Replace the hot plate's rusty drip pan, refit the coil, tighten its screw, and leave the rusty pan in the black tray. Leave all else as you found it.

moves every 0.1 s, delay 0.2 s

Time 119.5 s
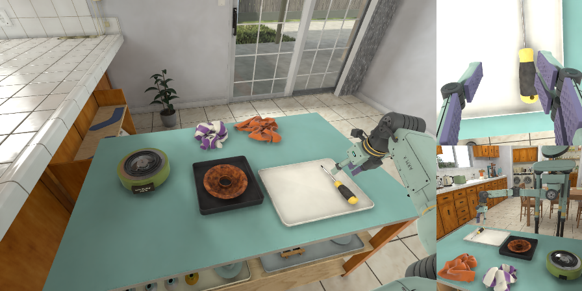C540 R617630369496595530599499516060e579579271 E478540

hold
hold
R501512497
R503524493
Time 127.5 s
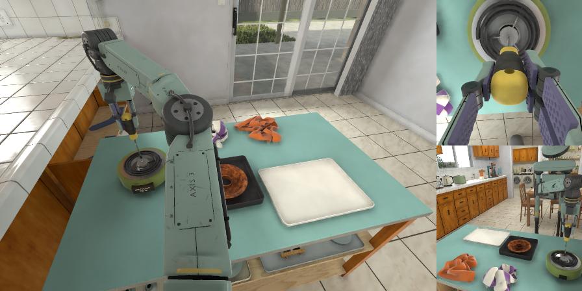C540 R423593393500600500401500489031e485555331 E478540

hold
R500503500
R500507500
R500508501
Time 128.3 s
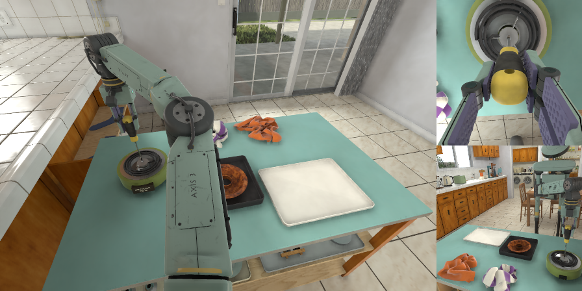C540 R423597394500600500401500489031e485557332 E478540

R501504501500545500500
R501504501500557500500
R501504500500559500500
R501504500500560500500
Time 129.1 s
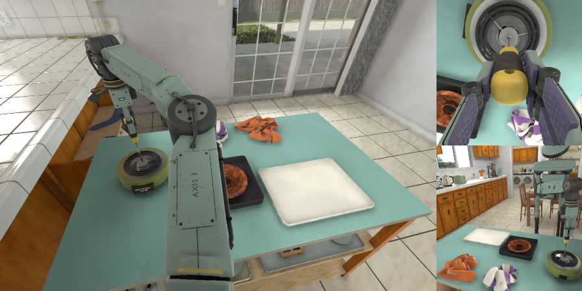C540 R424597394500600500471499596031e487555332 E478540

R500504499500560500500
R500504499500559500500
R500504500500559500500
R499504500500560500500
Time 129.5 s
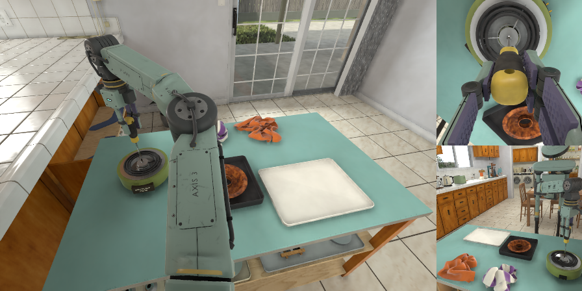C540 R424597393500600501553499585031e488554331 E478540

R499504500500559500500
R499504500500559500500
R499504500500559500500
R498504500500560500500
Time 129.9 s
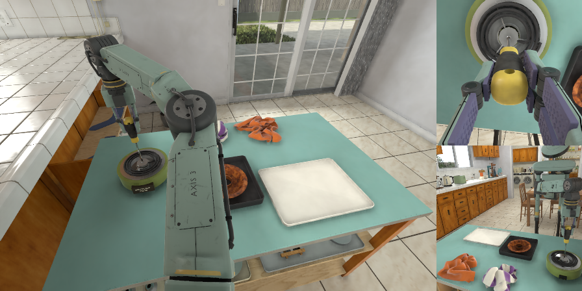C540 R424597393500600500599500515031e487552331 E478540

R498504500500559500500
R498504501500558500500
R499504501500559500500
R499504501500560500500
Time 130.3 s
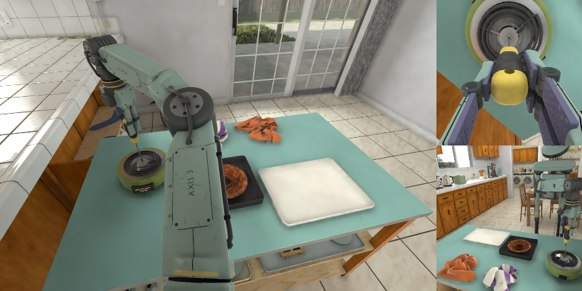C540 R423597393500600500576500435031e487551330 E478540

R499504501500555500500
R499504501500536500500
R499504500500513500500
hold
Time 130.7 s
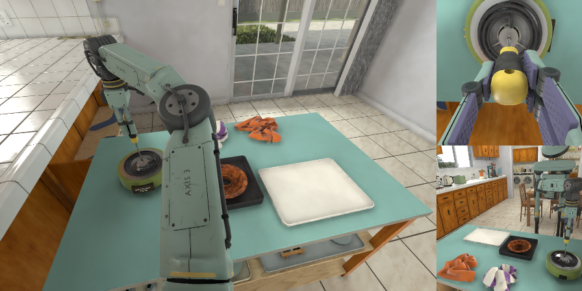C540 R423597393500600500514500401031e486549330 E478540

R500504501
R500504501
R500503500
R500499500
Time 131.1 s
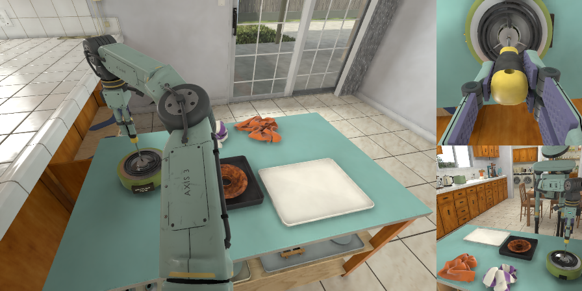C540 R423597393500600500512500401031e486549330 E478540

R500495500500497500500
R500494500500477500500
R500496499500455500500
R501499500500444500500
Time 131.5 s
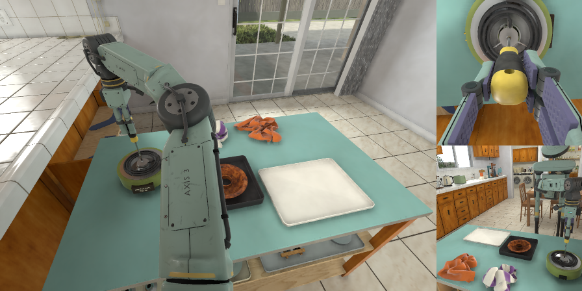C540 R423595393500600500525500403031e486549329 E478540

R501500500500442500500
R501500499500442500500
R501500499500442500500
R501500500500441500500
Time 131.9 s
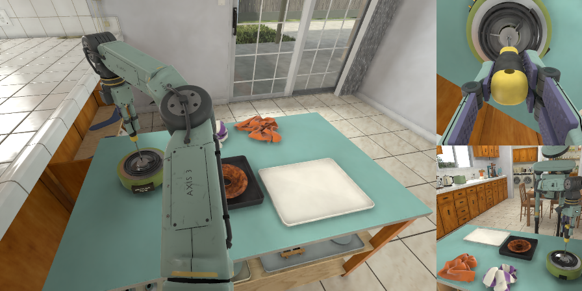C540 R423595393500600500588500453031e487550330 E478540

R501500501500441500500
R500500501500441500500
R501500501500442500500
R500500500500441500500
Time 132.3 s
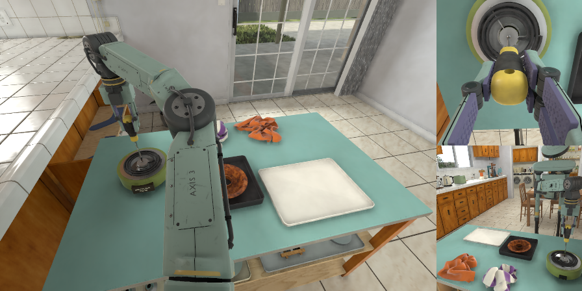C540 R424595393500600500593500536031e487552331 E478540

R500500500500442500500
R500500501500441499500
R500499501500442499500
R500499501500442500500
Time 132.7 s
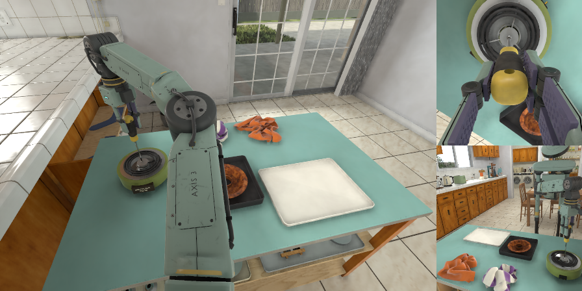C540 R424595393500600500533500594031e487553331 E478540

R500500501500442500500
R500500501500441500500
R499500501499441500500
R499500501499441500500
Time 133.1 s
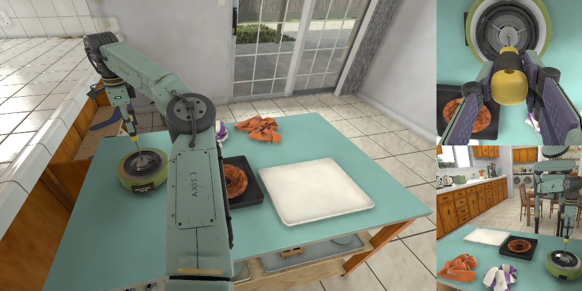C540 R424595393500600501451499587031e487555331 E478540

R499500500500441499500
R499501500501442500500
R499502500500444500500
R499505500500464500500
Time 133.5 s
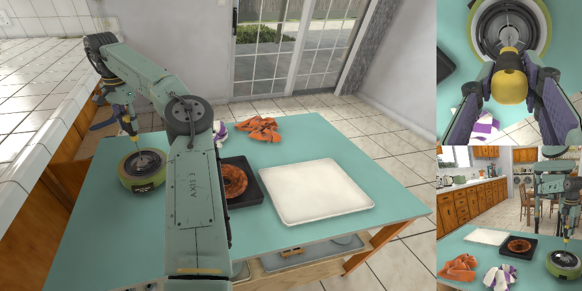C540 R423595394500600500402500520031e486556332 E478540

R499508500500491500500
R501506500500522500500
R501504501500546500500
R501504501500556500500
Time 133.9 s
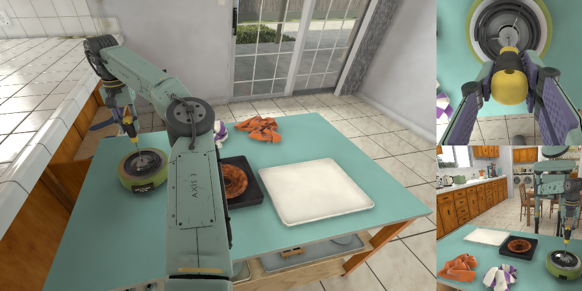C540 R423597394500600501400500502031e486557332 E478540

R501505500500560500500
R501505500500559500500
R501505500500560500500
R501505500500560500500
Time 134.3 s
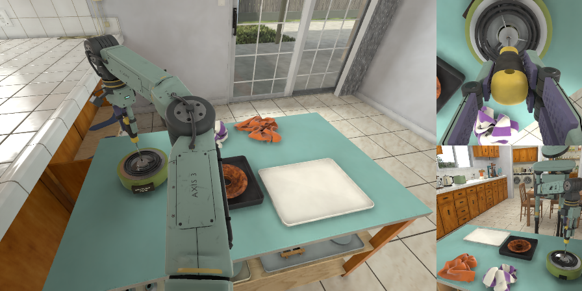C540 R423597394500600501434500575031e486556332 E478540

R500505499500560500500
R500505499500560500500
R500505499500560500500
R500505499500560500500
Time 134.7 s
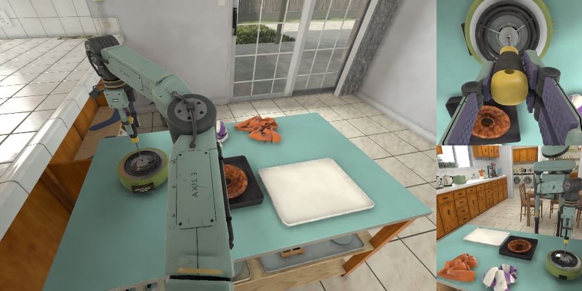C540 R424597393500600501514499599031e487555332 E478540

R499505500500560500500
R499505500500559500500
R499505500500559500500
R499505500500559500500
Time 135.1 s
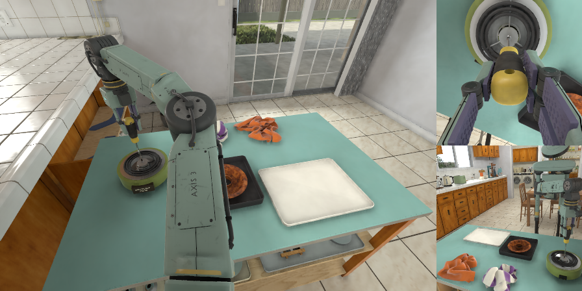C540 R424597393501600500584499554031e487553331 E478540

R499505500500559500500
R498505500501559500500
R498505500501559500500
R499505501500559500500
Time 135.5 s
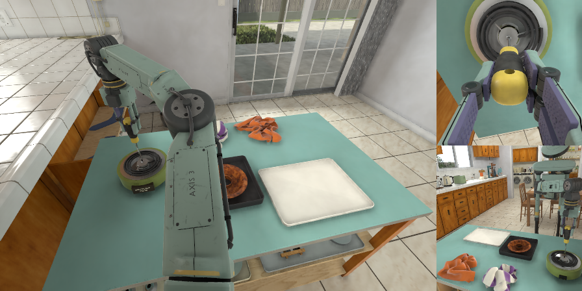C540 R423597393500600500596500472031e487552331 E478540

R499505502500560500500
R499505502500560500500
R499505501501556500500
R499505501501536500500
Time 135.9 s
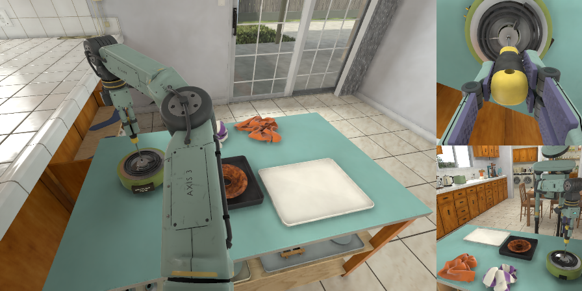C540 R423597393500600500542500409031e486550330 E478540

hold
R500505501500503500500
hold
R500504501
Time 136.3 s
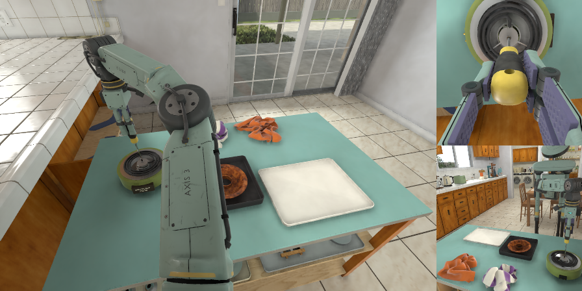C540 R423597393500600500512500401031e486549330 E478540

R500499501
R500495501500497500500
R500494500500477500500
R500496499501455500500
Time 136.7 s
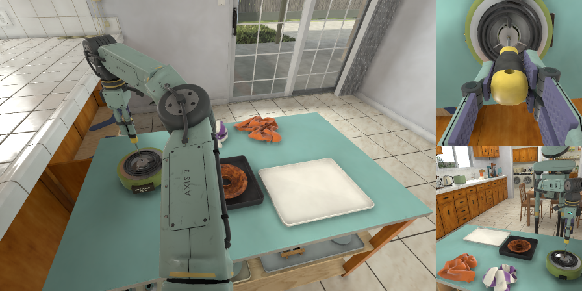C540 R423596393500600500517500402031e486549329 E478540

R501499499500444500500
R501500499500441500500
R501500500500442500500
R501500500500441500500
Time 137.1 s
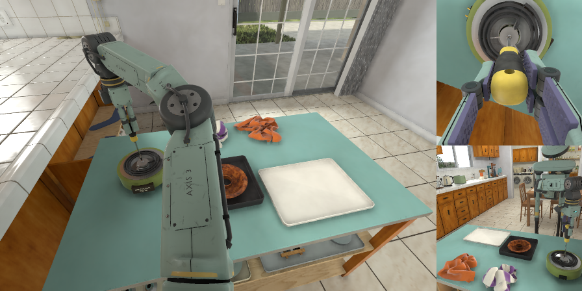C540 R423595393500600500576500435031e487550330 E478540

R501500500500442500500
R501500500500442500500
R501500500500442499500
R501500501500440499500
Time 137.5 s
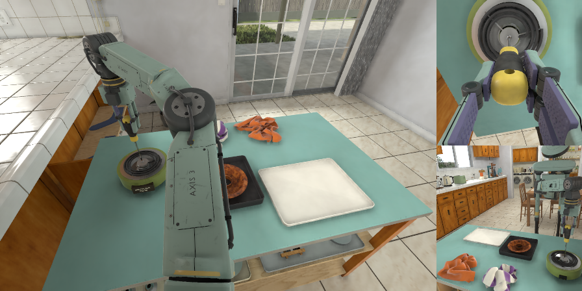C540 R424595393500600500596500526031e487552331 E478540

R500500501500442500500
R501500501499442500500
R501500501500442500500
R500500501500441500500
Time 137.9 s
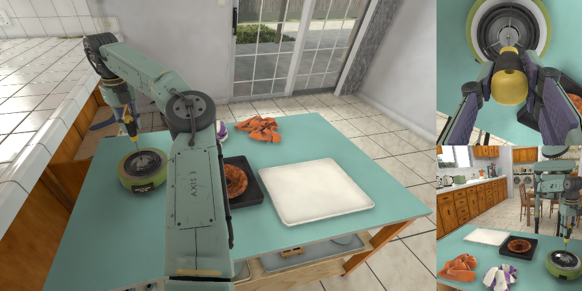C540 R424596393500600500553500585031e487553331 E478540

R499500501500441500500
R499500501500441500500
R499500501500442500500
R499499501500442500500
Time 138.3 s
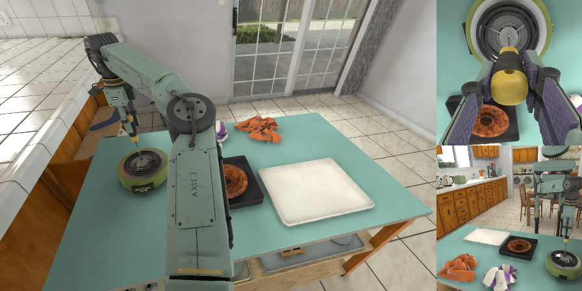C540 R424596393500600500470500595031e487555331 E478540

R499499500500441499500
R499500500500440499500
R499501500500441500500
R499502500500446500500
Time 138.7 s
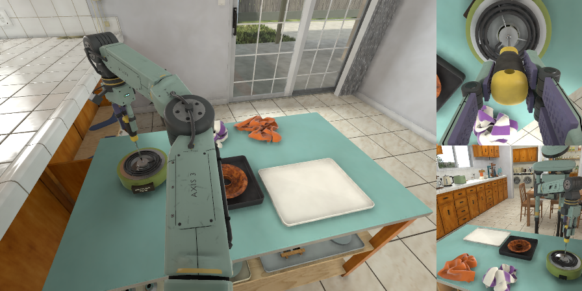C540 R423595394501600500408500539031e486555332 E478540

R500505500500466500500
R500508500500492500500
R501507501500522500500
R501505501500545500500
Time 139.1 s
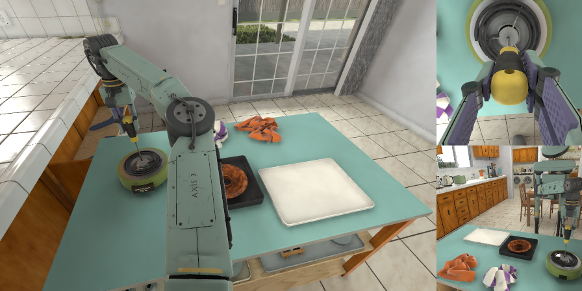C540 R423597394500600500400500491031e486557332 E478540

R501505501500557500500
R501505500500559500500
R501505500500560500500
R501505500500560500500
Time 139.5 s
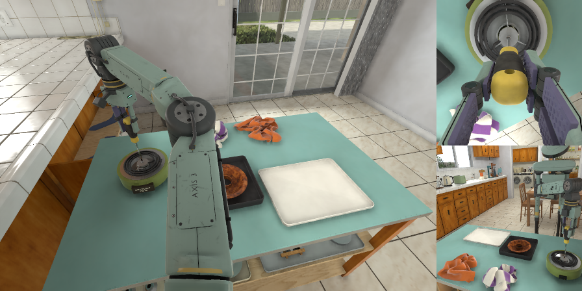C540 R423597394500600501420500559031e486556332 E478540

R501505500500559500500
R500505499500559500500
R500505499500560500500
R500505499500560500500
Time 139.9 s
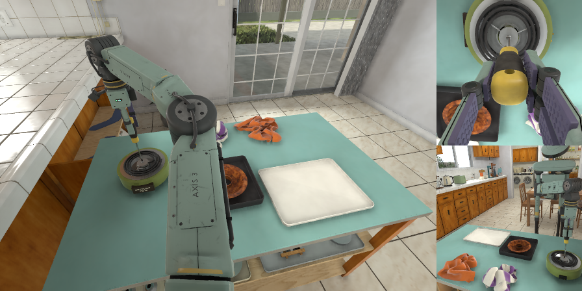C540 R424597394500600501492499600031e487555332 E478540

R500505499500560500500
R499505500500560500500
R499505500500559500500
R499505500500559500500
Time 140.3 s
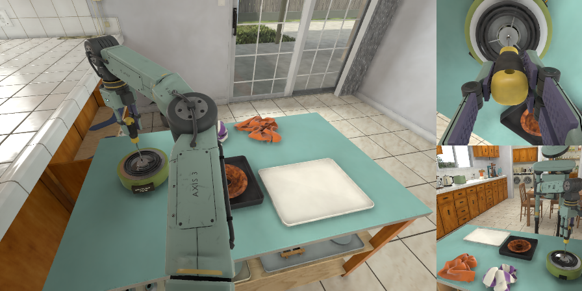C540 R424597393500600501571499571031e487554331 E478540

R499505500500560500500
R499505500500561500500
R498505500500560500500
R498505500500559500500
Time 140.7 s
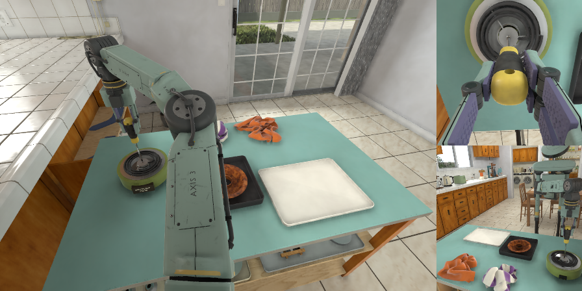C540 R424597393500600500600500493031e487552331 E478540

R498505501500558500500
R499505501500559500500
R499505501500560500500
R499505501500555500500
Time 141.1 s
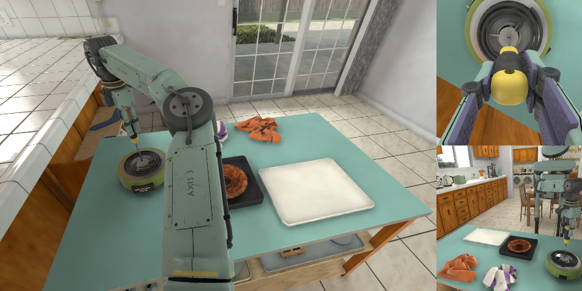C540 R423597393500600500560500420031e487551330 E478540

R499505501500535500500
R499505501500515499500
hold
R500505501500501500500
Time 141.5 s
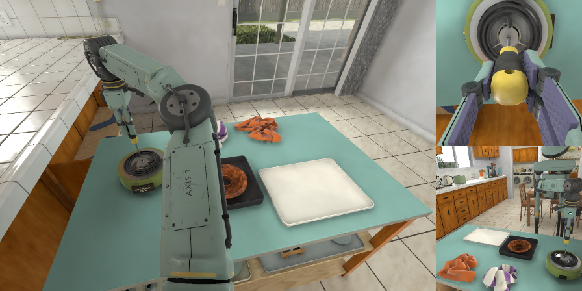C540 R423597393500600500512500401031e486549330 E478540

R501504501
R500500501
R500495500500497500500
R500494500500477500500
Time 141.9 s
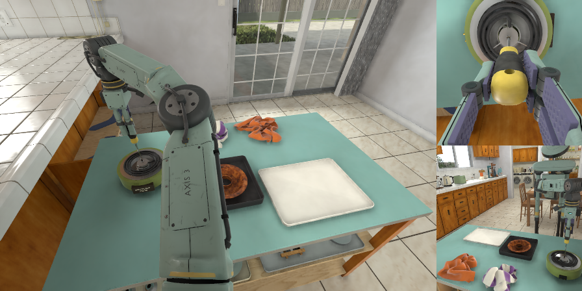C540 R423597393500600500512500401031e486549330 E478540

R501495499500455500500
R501499499500444500500
R501500499500441500500
R502500500500442500500
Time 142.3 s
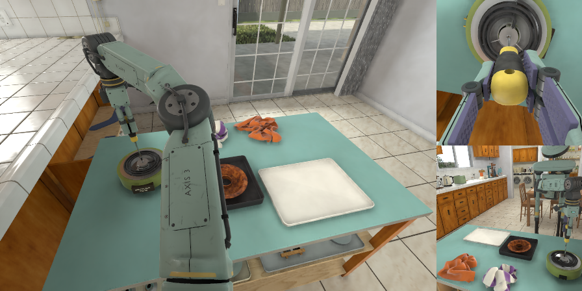C540 R423595393500600500562500421031e486550330 E478540

R501500500500442500500
R501501500500442500500
R501500500500442500500
R501500500500442500500
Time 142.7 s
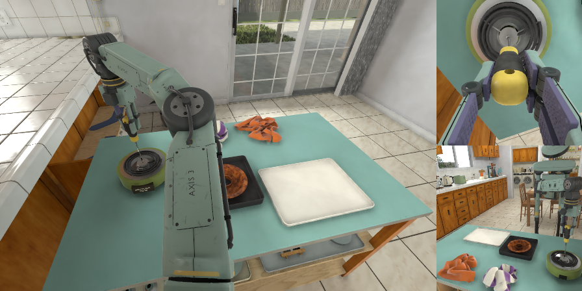C540 R424596393500600500600500495031e487551331 E478540

R501500501500442500500
R501500501500441500500
R501500501500442500500
R500499501500443500500
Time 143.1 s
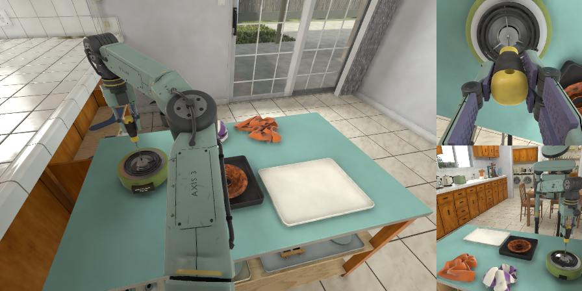C540 R424596393500600500569500573031e488553331 E478540

R500499502500441499500
R499500502500441499500
R499500501500441500500
R499500501499442500500
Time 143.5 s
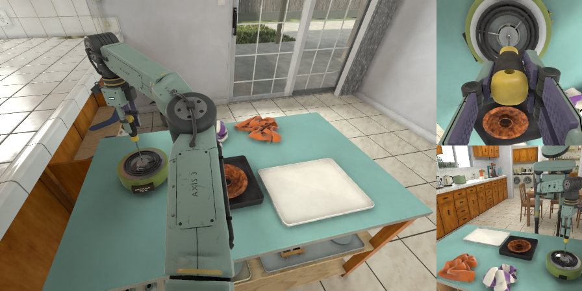C540 R424596394500600501491500600031e487554331 E478540

R499500501500442500500
R498500500500440500500
R499500500500441500500
R499500500500442500500
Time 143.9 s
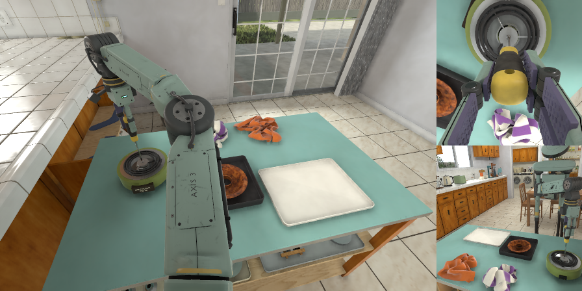C540 R423596394500600500419500558031e486555332 E478540

R499502500500445500500
R499506500500466499500
R500508500500490499500
R501506500500521500500
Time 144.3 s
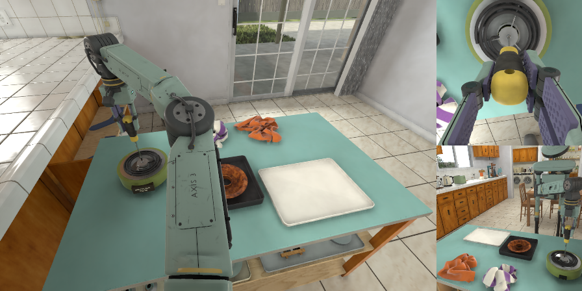C540 R423597394500600500400500491031e485557332 E478540

R502505500500546500500
R501505501500557500500
R501505500500559500500
R501505500500560500500
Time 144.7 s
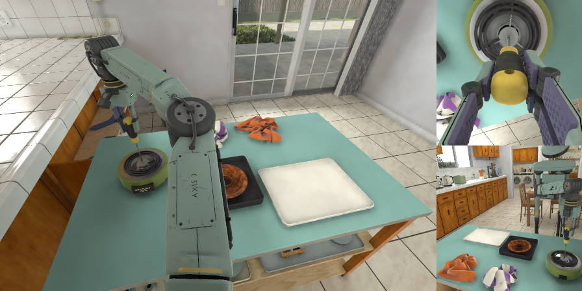C540 R423597394500600500409500541031e486557332 E478540

R501505500500559500500
R501505500500560500500
R501505499500559500500
R500505499500561500500
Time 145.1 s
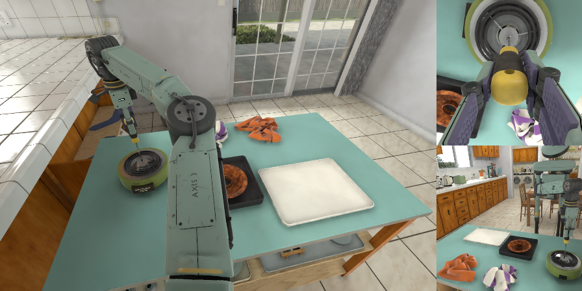C540 R424597394500600500470500596031e487555332 E478540

R500505499500559500500
R499505499500559500500
R499505500500559500500
R499505500500561500500
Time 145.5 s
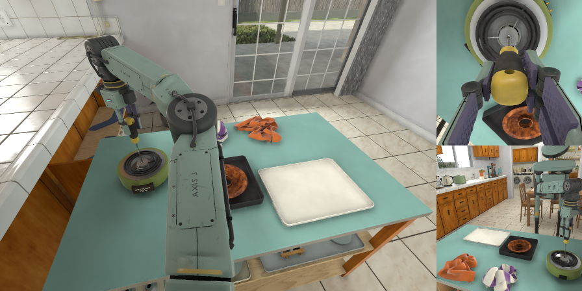C540 R424597393500600500553499585031e488554332 E478540

R499505500500559500500
R499505500501560500500
R499505500500560500500
R499505501500560500500
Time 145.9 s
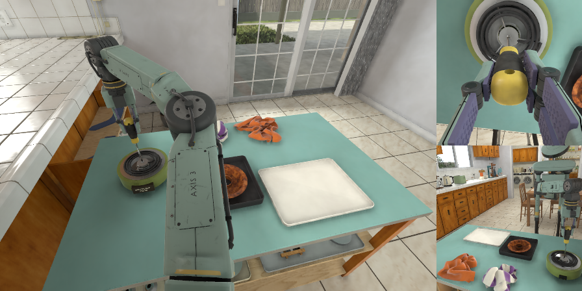C540 R424597393500600500599500515031e487553331 E478540

R498505501500560500500
R498505501501560500500
R498505501501560500500
R499505502500559500500
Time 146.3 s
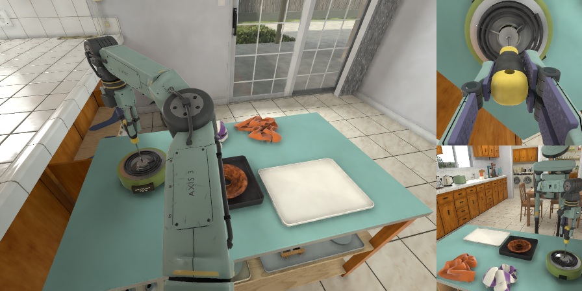C540 R423597393500600500576500435031e487551331 E478540

R499505502500556500500
R499505501500536500500
hold
R500505501500503500500
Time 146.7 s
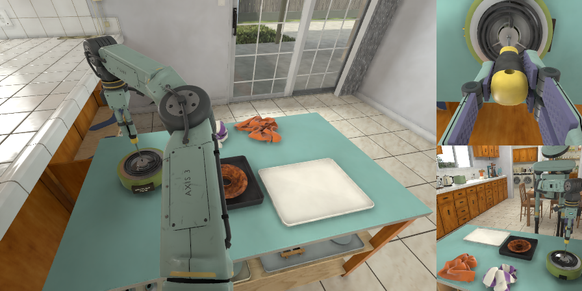C540 R423597393500600500514500401031e486550330 E478540

hold
R500504501
R500500501
R500495500500497500500
R500494500500477500500
